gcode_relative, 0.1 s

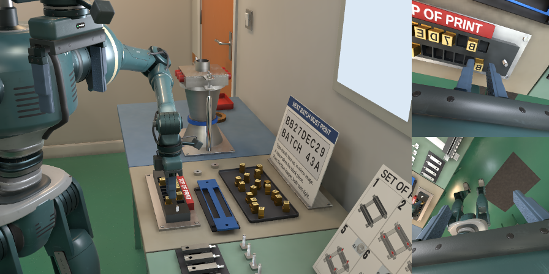R 370 -192 520, 0 0 -100, 0 -100 0, 110. L 229 311 71, 0 1 -100, 67 -74 0, 23. Base. Camera 887 -752 749, -42 82 -38, 89 46 0

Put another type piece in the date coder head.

T2 G91 G1 X17.5 Y9.6 Z-0.3 A0.0 B-0.1 C4.5 S23.0
